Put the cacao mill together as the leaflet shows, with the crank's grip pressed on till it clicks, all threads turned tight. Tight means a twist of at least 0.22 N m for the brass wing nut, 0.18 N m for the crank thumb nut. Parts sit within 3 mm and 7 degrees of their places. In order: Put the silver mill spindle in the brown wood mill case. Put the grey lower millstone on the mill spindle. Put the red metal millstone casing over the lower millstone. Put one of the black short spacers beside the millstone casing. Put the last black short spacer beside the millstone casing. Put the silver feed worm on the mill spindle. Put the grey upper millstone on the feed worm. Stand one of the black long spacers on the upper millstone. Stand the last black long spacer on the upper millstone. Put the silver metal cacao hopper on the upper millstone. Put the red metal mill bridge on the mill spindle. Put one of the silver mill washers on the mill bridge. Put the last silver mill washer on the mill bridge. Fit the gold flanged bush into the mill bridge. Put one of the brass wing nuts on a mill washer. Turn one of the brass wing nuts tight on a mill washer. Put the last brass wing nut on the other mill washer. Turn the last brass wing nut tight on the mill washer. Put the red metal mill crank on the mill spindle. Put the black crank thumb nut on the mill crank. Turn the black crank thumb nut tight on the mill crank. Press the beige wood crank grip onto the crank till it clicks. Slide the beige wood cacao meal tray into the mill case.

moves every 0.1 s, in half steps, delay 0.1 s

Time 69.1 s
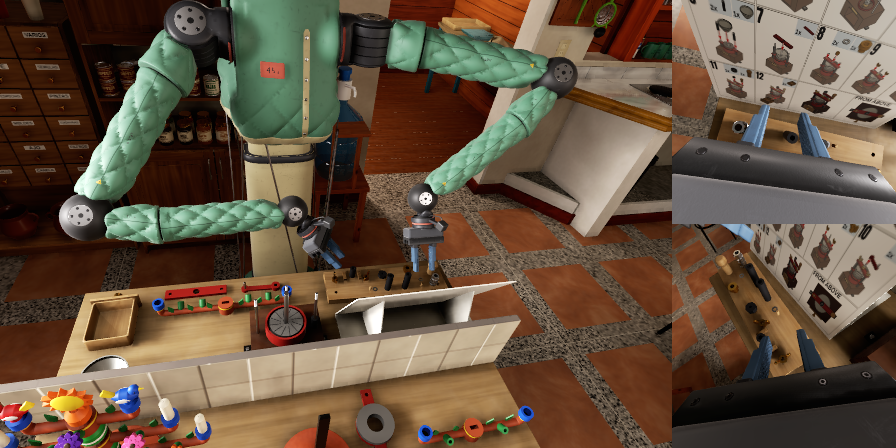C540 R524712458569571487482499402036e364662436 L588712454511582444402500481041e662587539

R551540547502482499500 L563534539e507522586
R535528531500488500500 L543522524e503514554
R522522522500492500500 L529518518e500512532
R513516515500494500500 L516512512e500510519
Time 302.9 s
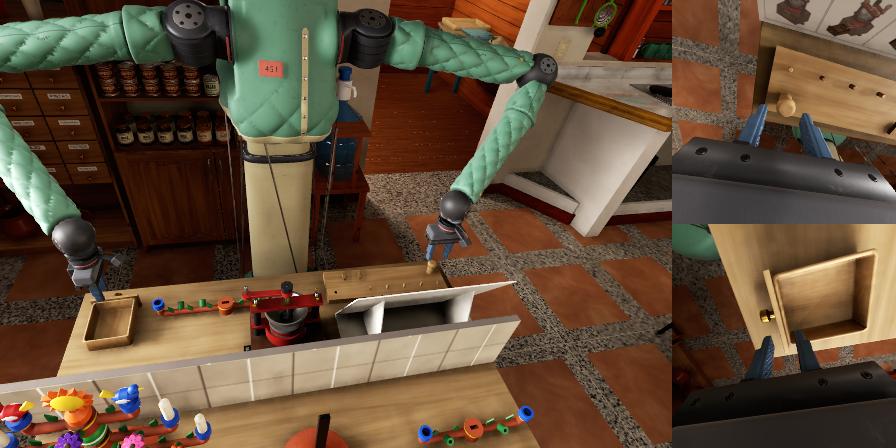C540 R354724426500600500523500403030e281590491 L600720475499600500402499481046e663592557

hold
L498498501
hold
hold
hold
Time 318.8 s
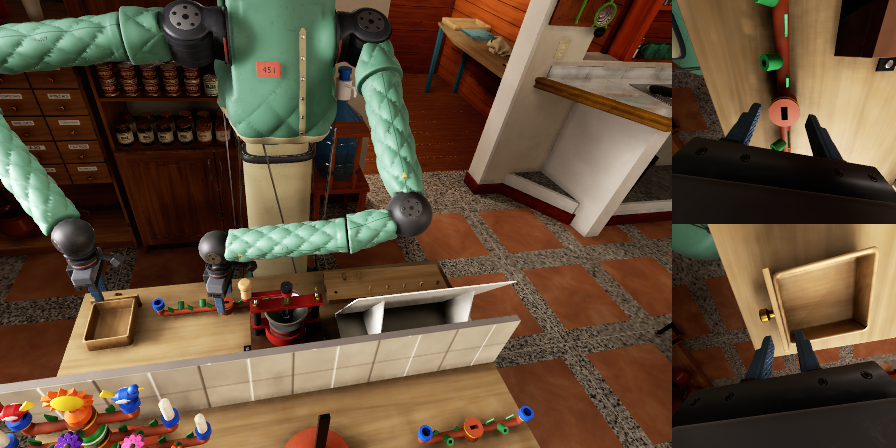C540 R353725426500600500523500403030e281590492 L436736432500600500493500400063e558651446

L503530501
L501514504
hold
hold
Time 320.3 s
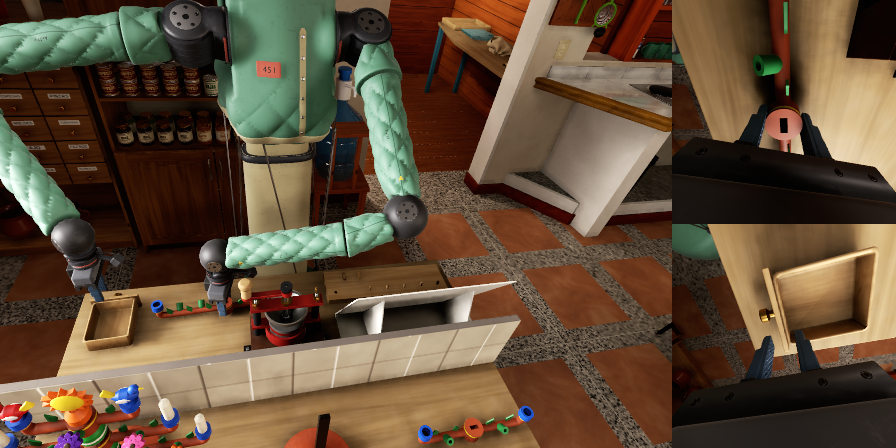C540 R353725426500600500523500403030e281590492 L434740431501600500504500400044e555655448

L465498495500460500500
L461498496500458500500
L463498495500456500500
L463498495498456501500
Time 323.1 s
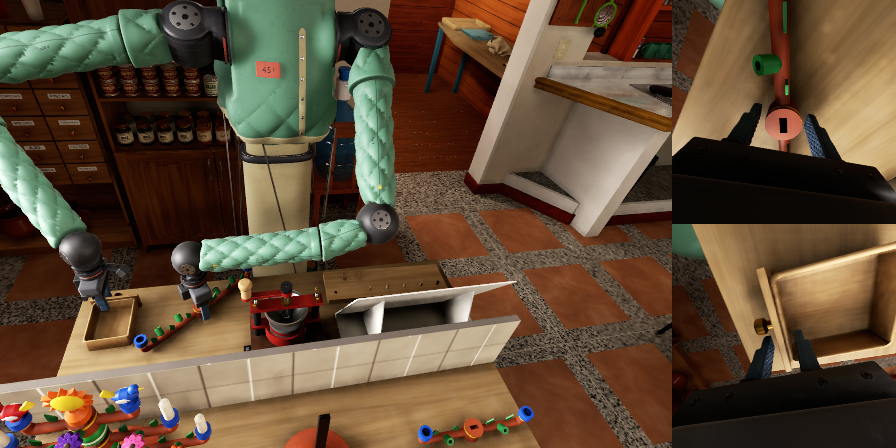C540 R354736426500600500523500403030e283595486 L419740428501600501559500419061e542665453

hold
hold
R501496502500500500476
hold
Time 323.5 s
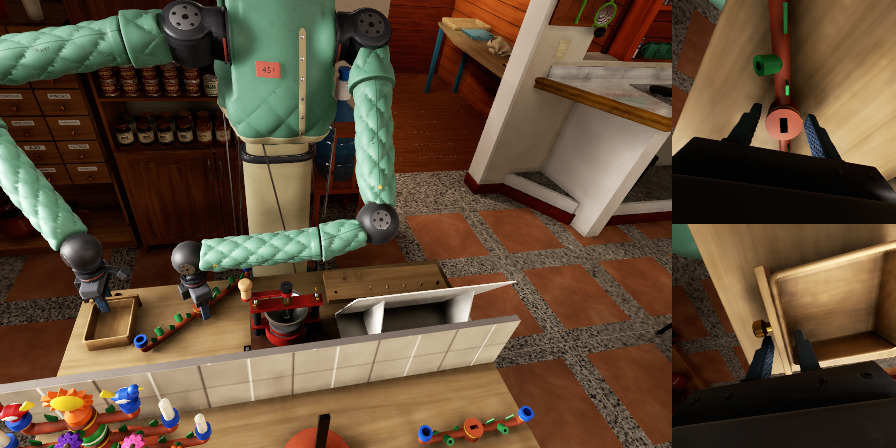C540 R354737426500600500523500403030e283595485 L419740428501600500559500419061e542665453

hold
hold
hold
hold
L503480501e493488490
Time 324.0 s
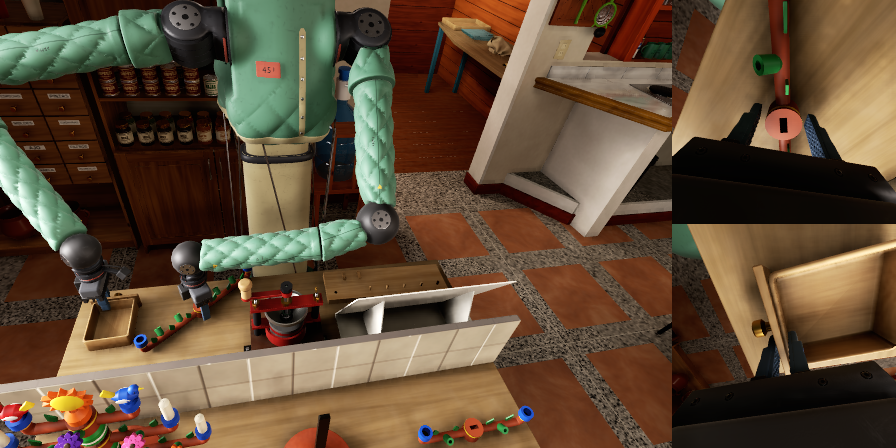C540 R354737426500600500523500403013e283595486 L419740428501600501559500419061e542665453

R503494503 L503464501
R503478503 L503454503
R505460503 L510452505
R519446507 L533446506
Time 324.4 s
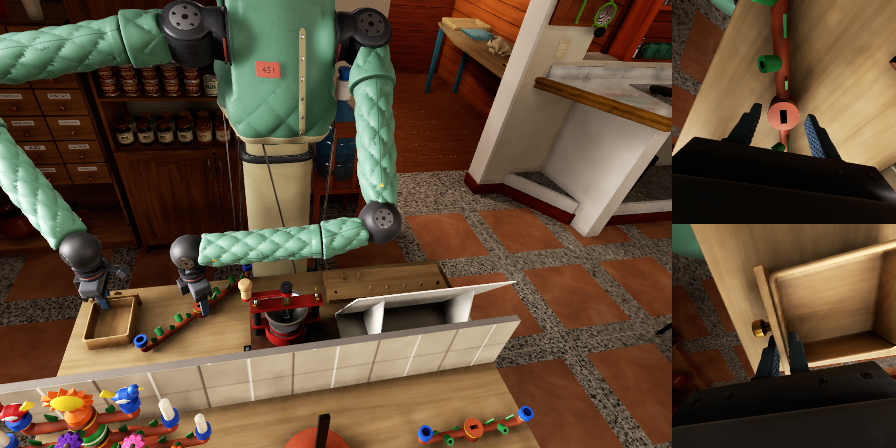C540 R354734426500600500523500403013e283594487 L420733429501600501559500419061e543662451

R538440513 L558442511
R560440518 L577448517
R579442523 L590454518e578476502
R599450527 L603462520e591474509
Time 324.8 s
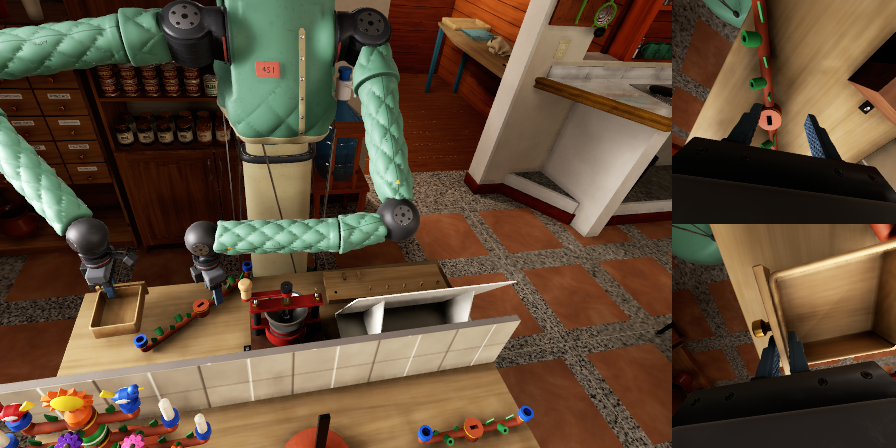C540 R363724429500600500523500403013e282592488 L432723431500600500559500419061e554659451

R611462532 L614468522e600476518
R625472536 L626472525e612476527
R627480535500502500500 L623472524e609472532
R629486536 L623474524e609470539
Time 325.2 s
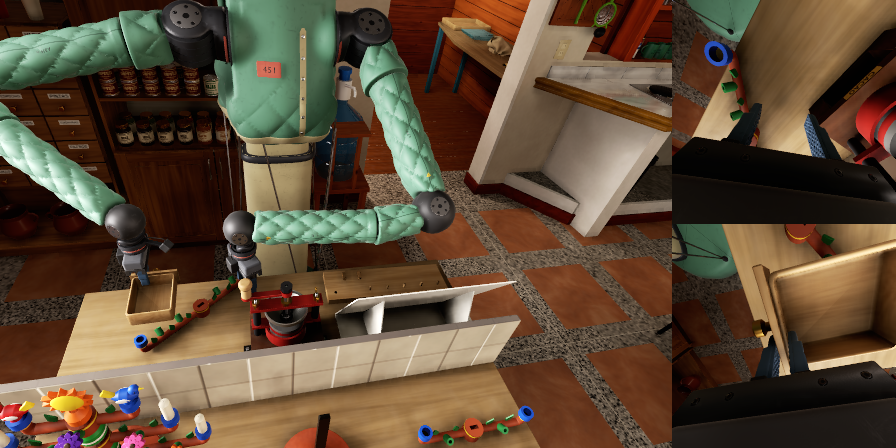C540 R389716435500600500522500403013e288599477 L459716435500600500558500419061e583652457

R630488538499502498500 L626474525e611466544
R627490537e565562414 L624476526
R627488537e576564410 L623474524
R629490536e587568409 L626474525
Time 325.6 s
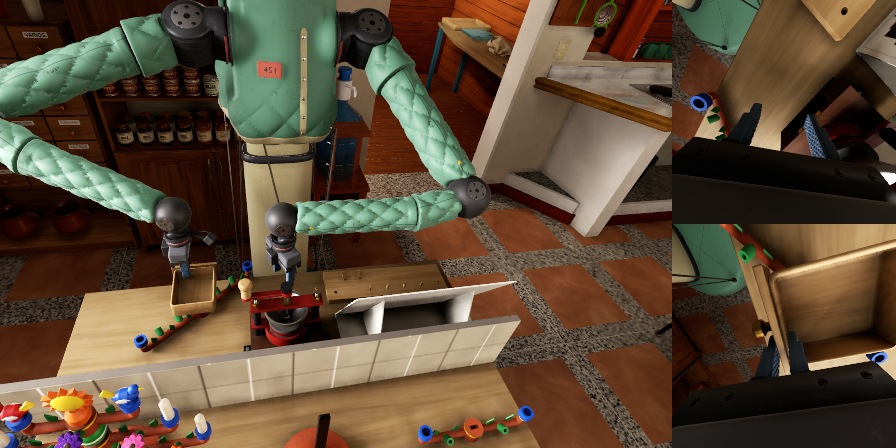C540 R416715443500600500521500402013e301612459 L484711440500600500559500419061e606645468

R632492538e595572411 L627474524
R631492536499502498500e605572416 L627476524
R627492537e610570423 L624476526
R625492538e618570429 L626474525
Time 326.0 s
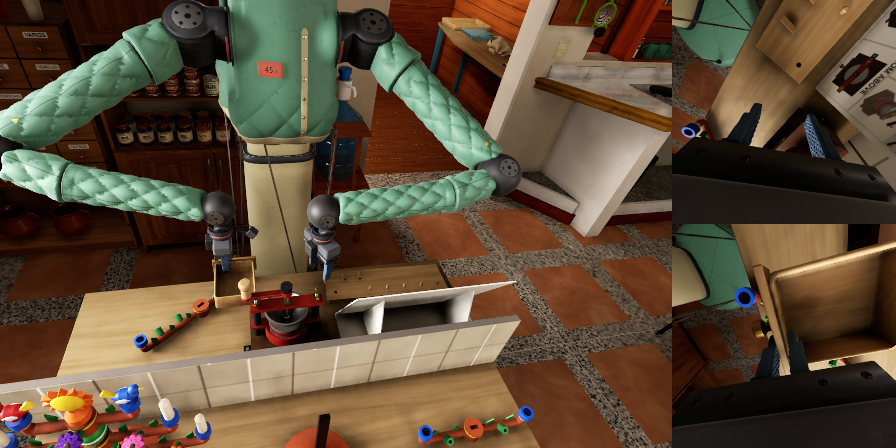C540 R442714450500600500520500402013e321627442 L510706445500600500559500419061e628634484

R620492535e618564435 L626474525
R595492526 L623474524
R567496520 L626474525
R545516515 L624474526
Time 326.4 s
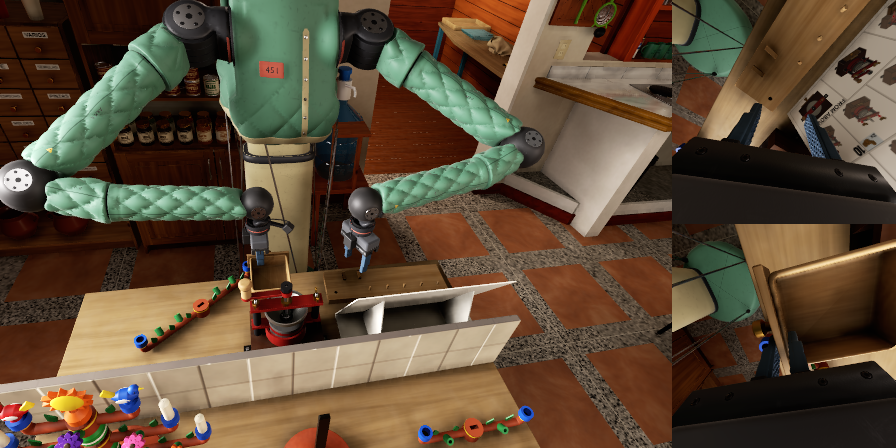C540 R463713455500600500521500402013e341638432 L537701449500600500558500419061e646621505

R531538511 L619472525
R517558507 L612470523e550436597
R505566503 L601470520e538440585
R498560501 L578476515e525456564
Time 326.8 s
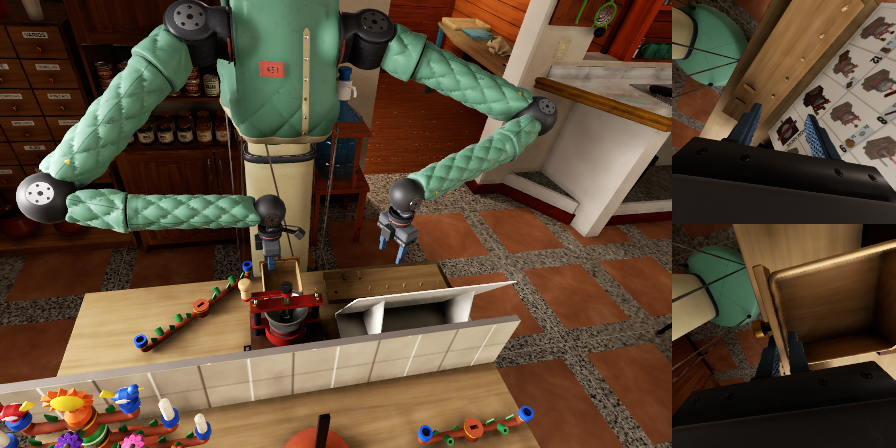C540 R468724457500600500521500402013e346645433 L560696454500600500558500419061e657608527

R496548499 L556482510e516470543
R496538501 L536486507
R498530501498502501500 L525486507
R499514503 L512490505
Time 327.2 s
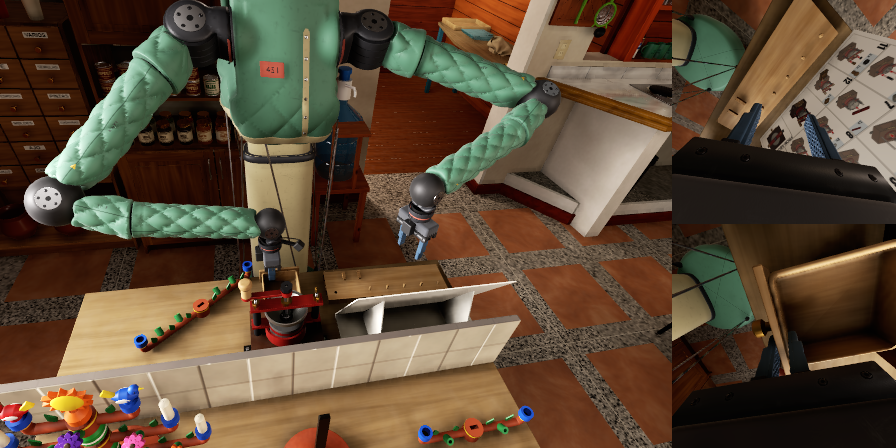C540 R467733457500600500520500402013e347648435 L570693456500600500559500419061e660603536

hold
hold
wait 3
R496498499 L494498502
hold
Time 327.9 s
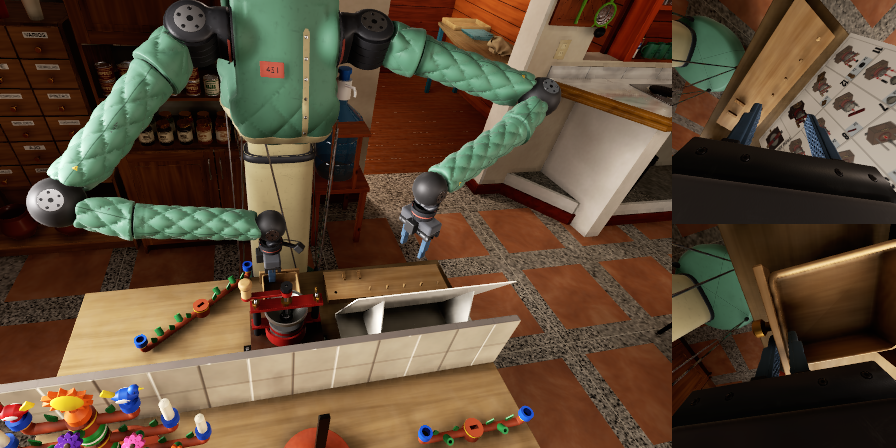C540 R467734457500600500520500402013e347649435 L571693456500600500559500419061e660602536

hold
L496496501
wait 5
R497498499
R498498494
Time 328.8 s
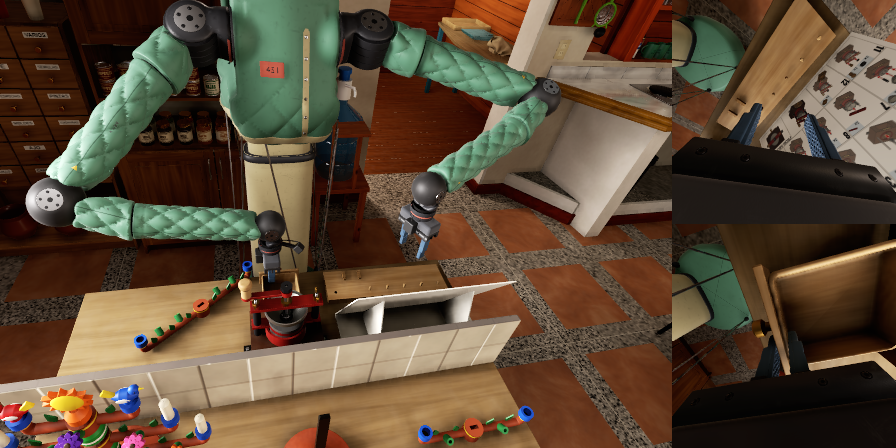C540 R467734456500600500520500402013e347649435 L570693456500600500559500419061e660602536

R498498492
R499496490
R499496490
R501496489
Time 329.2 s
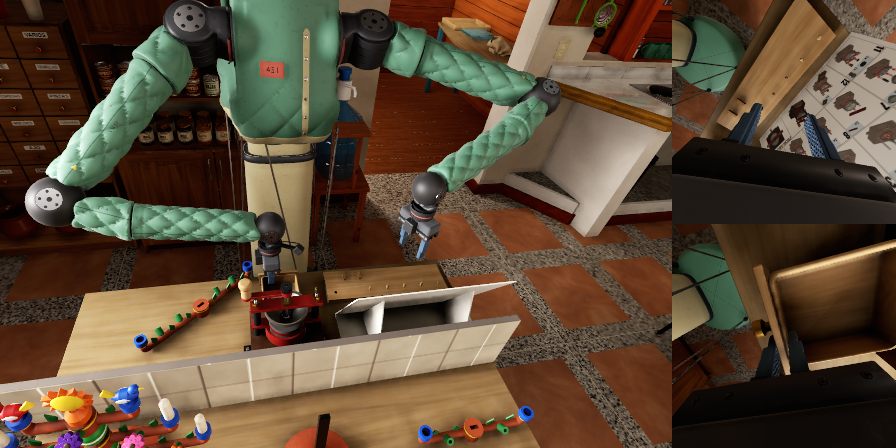C540 R467734454500600500520500402013e347648434 L570693456500600500559500419061e660602536

R501498491
R501498491
R499498492
R498496494
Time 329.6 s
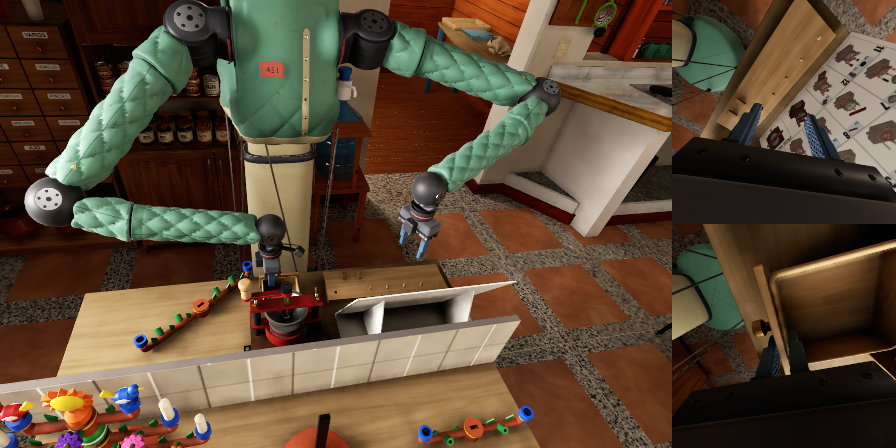C540 R468734452500600500520500402013e347648434 L570693456500600500559500419061e660602536

hold
hold
hold
R503498478
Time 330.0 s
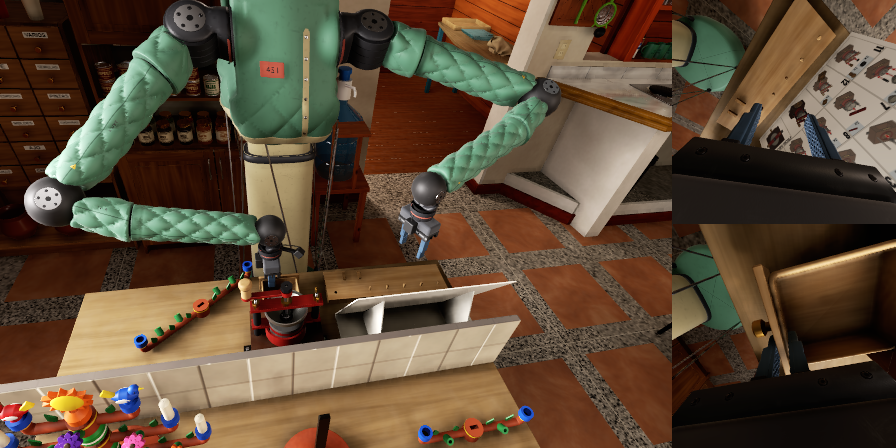C540 R468734452500600500520500402013e347647434 L570693456500600500559500419061e660602536

R507498456e513484481
R509498443
R511500442
R511500444
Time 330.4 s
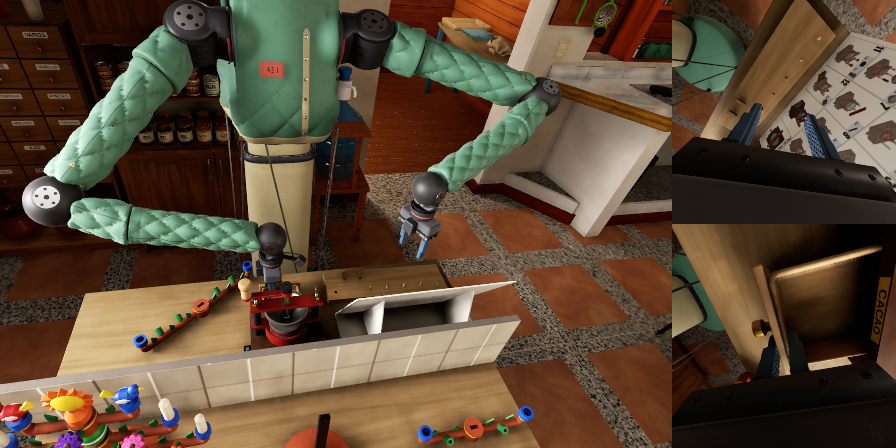C540 R470735441500600500520500402013e349645431 L570693456500600501559500419061e660602536

R510498446
R506498460
R504500473500500500511
R501498489
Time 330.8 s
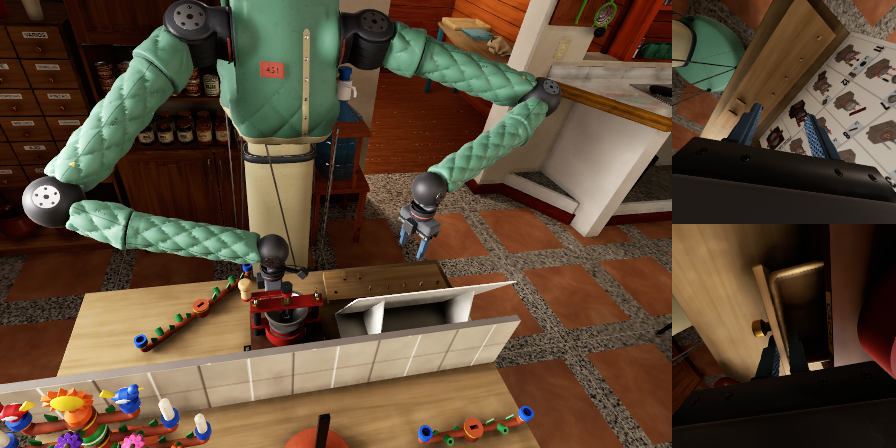C540 R472735432500600500520500402014e351643429 L570693456500600500559500419061e660602536

hold
R498498501
hold
hold
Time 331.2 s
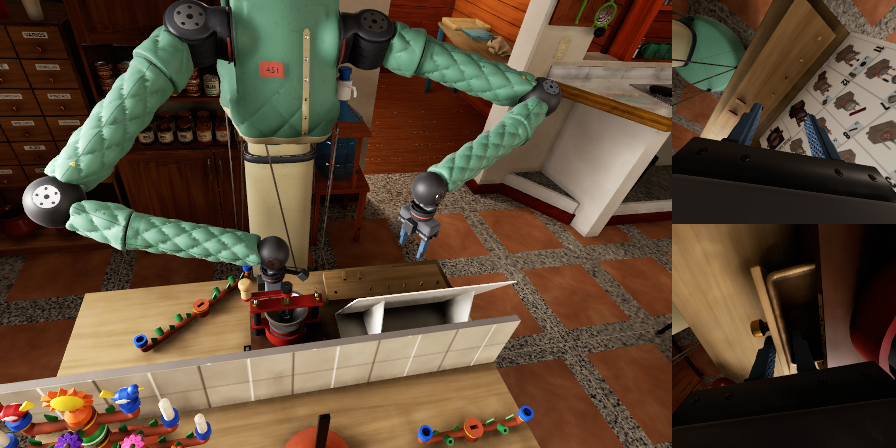C540 R472735431500600500520500402024e351643429 L570693456500600500559500419061e660602536

hold
R499474503
R497452503
R498444507
R500452519
